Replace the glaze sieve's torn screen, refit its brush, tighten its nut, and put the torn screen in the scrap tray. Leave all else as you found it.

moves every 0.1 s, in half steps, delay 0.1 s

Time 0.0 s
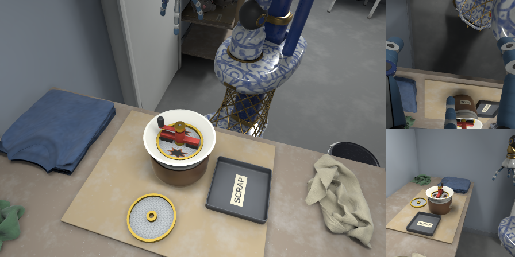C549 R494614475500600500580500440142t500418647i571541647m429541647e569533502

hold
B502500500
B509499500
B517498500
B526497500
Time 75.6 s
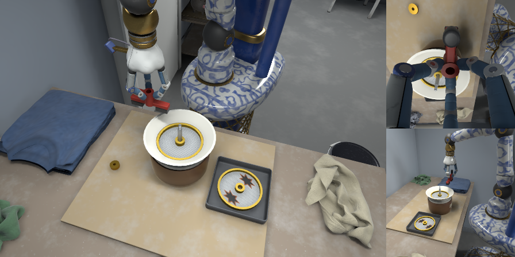C549 R478616378499600501575500567021t500481645i516509645m485509645e519534445

R574466440500476497500
R557492451500480500500
R540516465500486500500
R523528482
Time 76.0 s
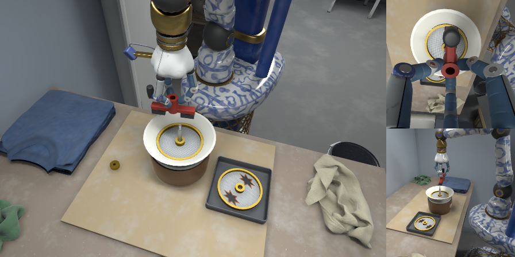C549 R496608363499600501560500580021t500481645i516509645m485509645e518535440

R508528494498498499500i481487488m519488488
R501518498
hold
R499500502
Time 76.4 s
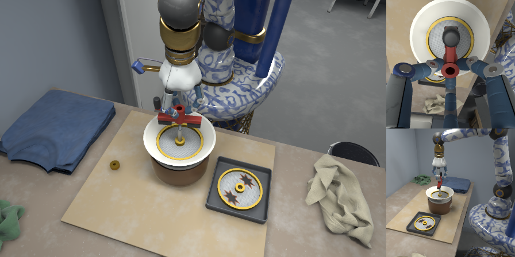C549 R499613361500600501557500582021t500481645i516509645m485509645e517536438

hold
hold
hold
R503514500
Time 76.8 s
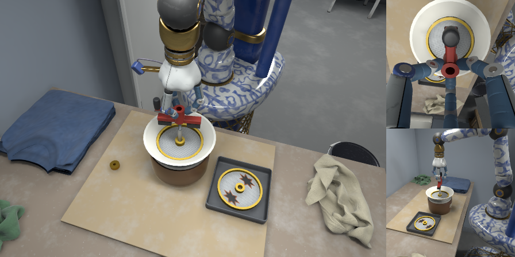C549 R499613361500600500557500582021t500481645i516509645m485509645e517536438

R504530501
R503536500
R502536501
R500536500
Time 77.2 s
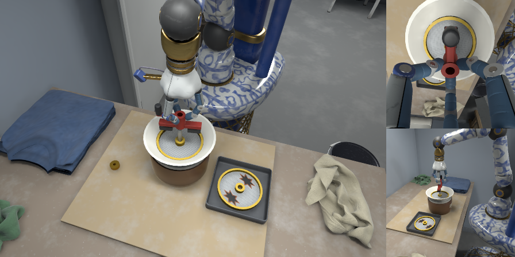C549 R500619361500600500557500582021t500481645i516509645m485509645e517536438

R500540500
R500546500
R500550500
R500540500
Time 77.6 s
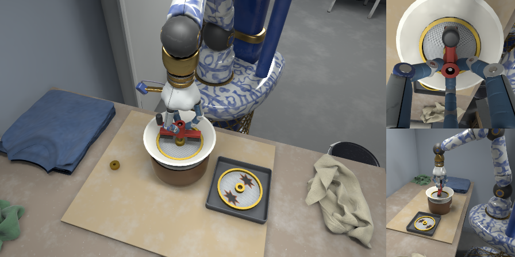C549 R500629361500600501557499582021t500481645i516509645m485509645e515537435

R500526500
R502512501
hold
R500504500
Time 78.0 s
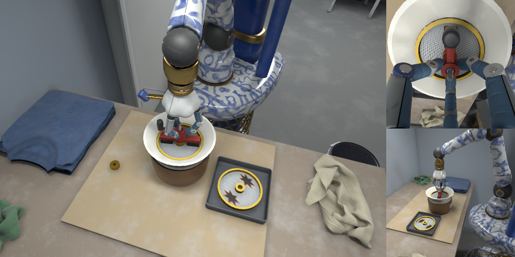C549 R500633361500600500557500582021t500481645i516509645m485509645e514537434

hold
Rt500512494i485491492m515491492
R500502500t500504499i495497498m505497498
R500500500t500499500i501500500m499500500
Rt500499500i501501500m499501500
R500500500t500498500i501501500m499501500
Rt500498500i502501500m498501500
R500494500t500494500i505503500m494504500
R500476500t500488501i511507501m488507501
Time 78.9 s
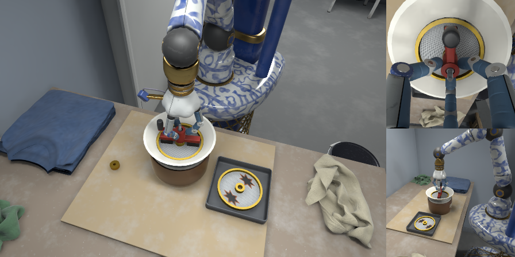C549 R500633361500600500557500582027t500477646i518511645m483510645e514537434

R499454502t500486501i513508501m486508501
R494432500500502500500
R486420498500504500500
R464436496500510500500t500498500m497501500
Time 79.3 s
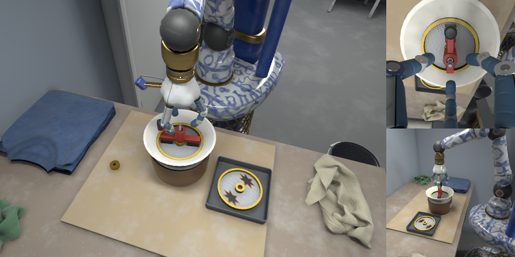C549 R499622361500600500558500582056t500464647i531518646m469518646e516536436

R441464495500518500500i502501500
R413498492501526498500
R394524492501530498500
R386540490500532500500
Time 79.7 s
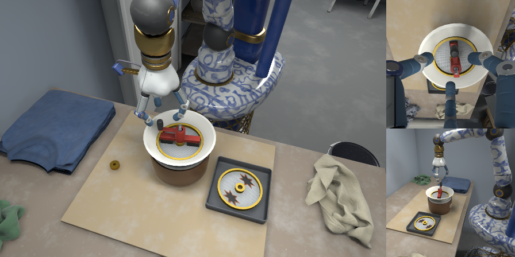C549 R485617359501600500569499572059t500462647i533519646m468519646e512537435

R387550491500534503500
R396564491500532503500
R406578491499528502500
R420594493499522502500
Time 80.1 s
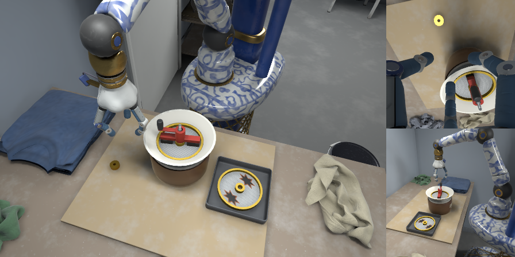C549 R462628357501600501584499554060t500462647i533519646m467519646e500544427

R439606495499518502500e457538461
R459608497499512502500
R476602498499508502500
R488582498
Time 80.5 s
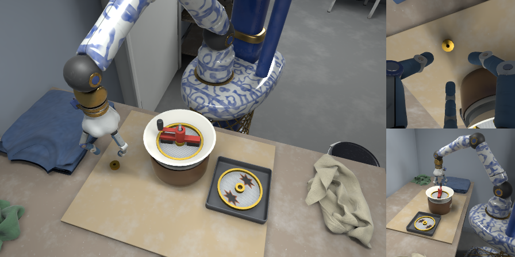C549 R450650356501600501590499544060t500462647i533519646m467518646e490552419

R497556500
R502528501
hold
R501500498
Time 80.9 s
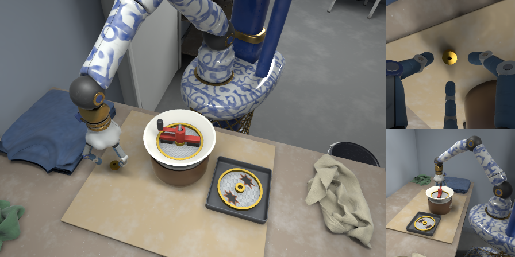C549 R449661356501600500590499543060t500462647i533519646m467518646e486557415

hold
R500502500t500503500i498499500m502499500
R498514499t500508500i493496500m507496500
R498530499t500512500i490494500m510495500
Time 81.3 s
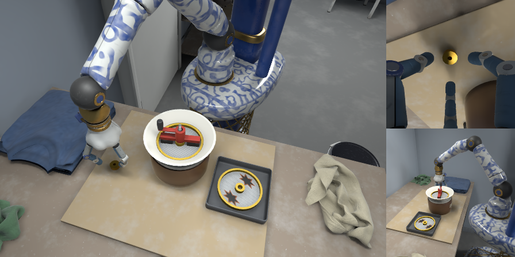C549 R449661356500600500590500543058t500464646i532519646m468518646e486557415

R498538499t500512500i490494500m510494500
R500540500t500512500i490494500m510494500
R502530501t500505500i491494500m509495500
R500518500t500505500i496498500m504498500
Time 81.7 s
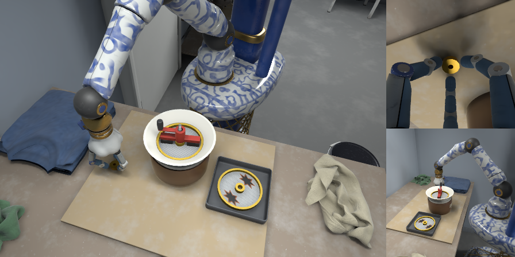C549 R449668356501600500590499543034t500477647i522513646m478512646e484560413

R500508500t500501500i496498500m504498500
Rt500504498i496498498m504497498
Rt500510496i488493494m512492494
Rt500516492i482489489m519488488
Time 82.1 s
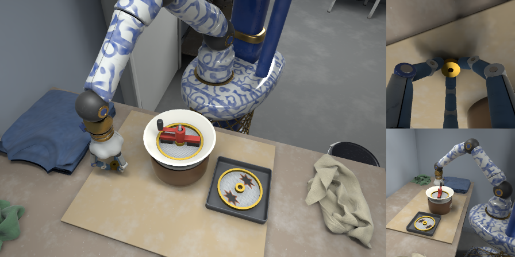C549 R449670356501600500590499543025t500480646i518511646m482510647e484561412

Ri481488489m519488488
Ri482489490
Ri483489490m518489490
hold
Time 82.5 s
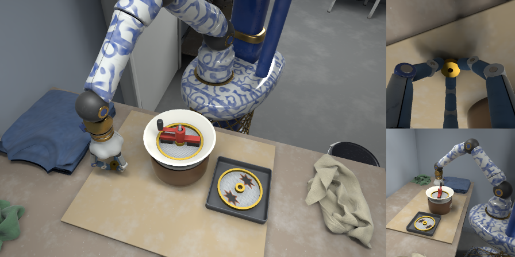C549 R449671356500600500590499543023t500481646i517510645m484510646e484561412

R500496500
R500476500
R502452501
R506424502500498500500
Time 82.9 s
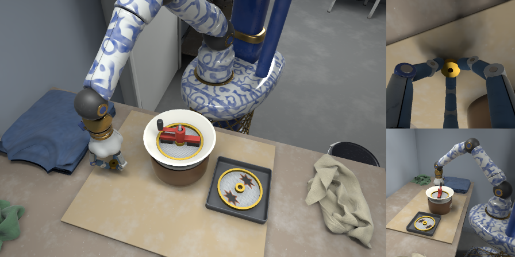C549 R449667356500600500590500543023t500481646i517510645m484510646e484561413

R513400500500494500500
R524384502500488500500m517488490
R537382505500484500500
R555388507501478498500
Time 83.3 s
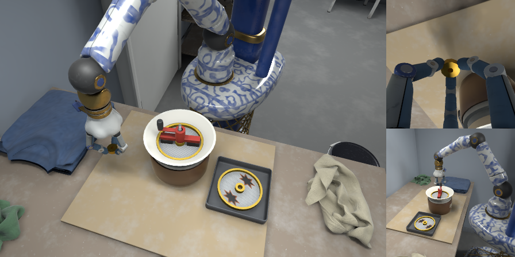C549 R453646356500600500588500548023t500481646i517510645m484510646e490552419

R569396505501470498500
R584408505501462498500
R594420509501458498500
R604432509501454498500i484488491m517488490
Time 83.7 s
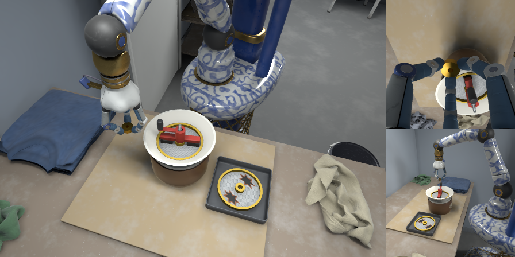C549 R468625358500600500574500567023t500481646i517510645m484510646e501543428

R610444509501452498500
R607456509501452498500
R594472509501458498500
R571504505501468498500
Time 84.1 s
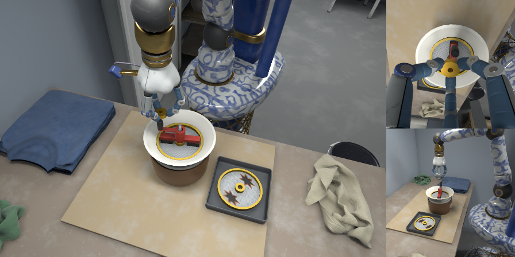C549 R488615360500600500551500586023t500481646i517510646m484510646e512537436

R549532504501478498500
R524540502500488500500
R510534501
R503520500t500516492m516487490
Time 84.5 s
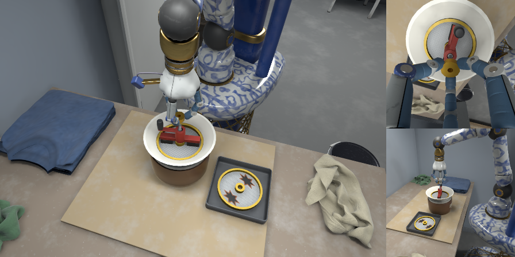C549 R499620361499600500535500594023t500480646i517510646m484510646e516536438

hold
hold
hold
R499504502
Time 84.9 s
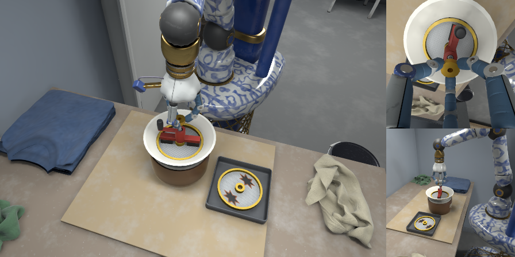C549 R499621361499600500535500594023t500480646i517510646m483509646e515536437

R500510503
R502512501
R500512500
R500510500
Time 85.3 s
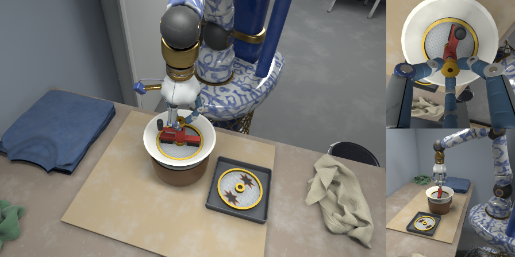C549 R499623361499600500535500594023t500480646i517510646m483509646e515536437

R500508500
R500504500
hold
hold
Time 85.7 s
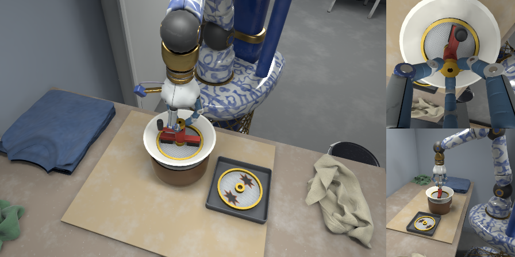C549 R499625361499600500535500594023t500480646i517510646m483509646e515536436

R500504500
R500510500
R500510500
R500506500500504500500
R500504500500528500500i485487490m516487490
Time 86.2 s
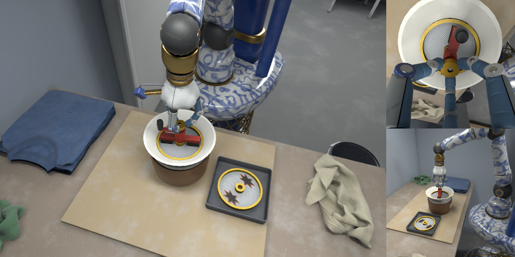C549 R499627361499600500535500594023t500481646i517510646m483509646e514536436

R500504500500556500500
R500502500500584500500
R500502500500604500500
R498502499500614500500
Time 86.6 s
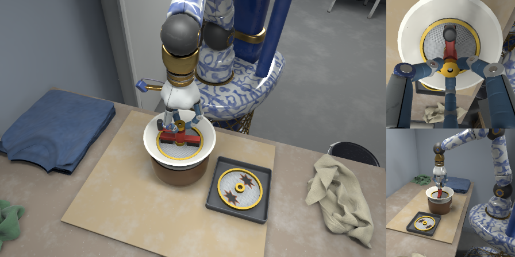C549 R499627361499600500566500575023t500480646i517509645m484509646e515536436

R500502500500616500500
R500502500500618500500
R500502500498616499500
R500502500498616499500i484489491m515486490
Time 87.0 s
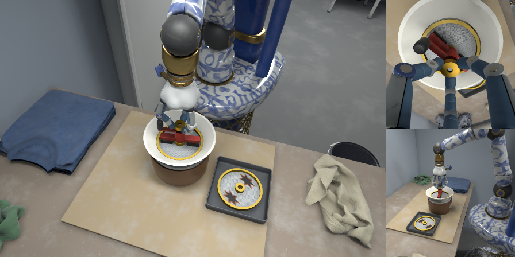C549 R499627361500600500599500512023t500480646i517509645m483509646e516536435

R500502500501616498500
R498502499501618498500
R500502500500618500500
R500502500500616500500
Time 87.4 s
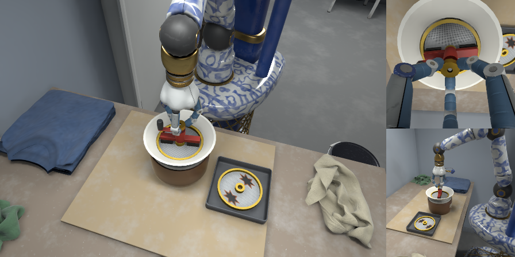C549 R499627360500600500575500433023t500480646i517509645m483509646e517536434

R500502500500614500500
R500502500500614500500
R500502500500616500500
R500502500498616499500
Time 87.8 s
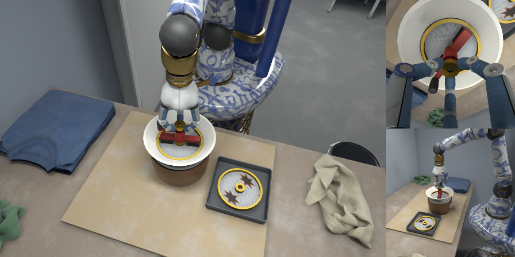C549 R499627360500600500489500401023t500480646i517509645m483509646e519536434

R500502500498614499500
R500502500500616500500
R500502500500616500500i485488491
R500502500499614502500
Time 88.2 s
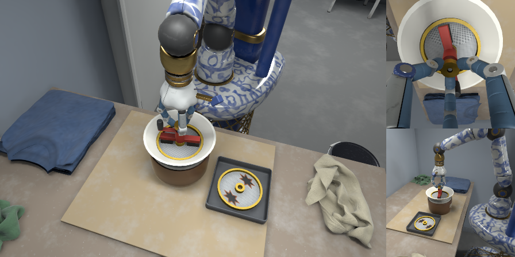C549 R499627360500600500418500443023t500480646i517509645m483509646e520536434

R501502498499614502500
R501500498500616500500
R501500498500616500500
R501502498500614500500
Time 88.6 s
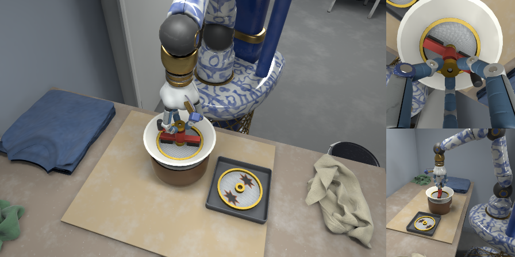C549 R499627361500600500403500523023t500480646i517509645m483509646e521536434

R501502498500614500500
R501500498500614500500
R501500498500614500500
R501500498499600502500
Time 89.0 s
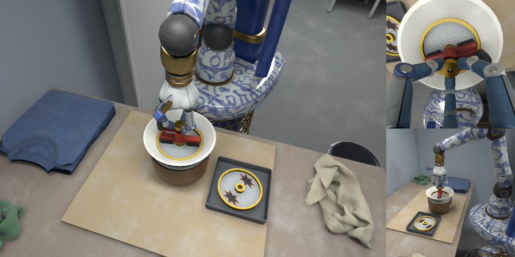C549 R499627361500600500452500588023t500480646i517509645m483509646e522536433

R501500498502588501500
R501500498500574500500e516502493
R500500497500544500500
hold
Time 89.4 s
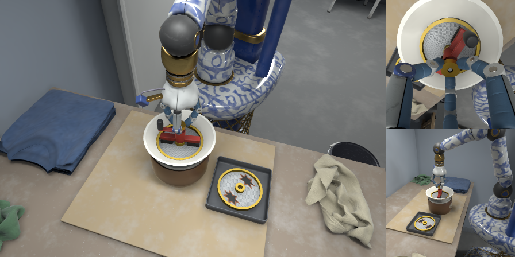C549 R499627361500600500511500599023t500480646i517509645m483509646e524536433

R498500499500502500500
hold
Rt500512494i490491494m511490494
Rt500504499i497497499m503497499
R500498500t500499500i501500500m499500500
Rt500499500i501501500m499500500
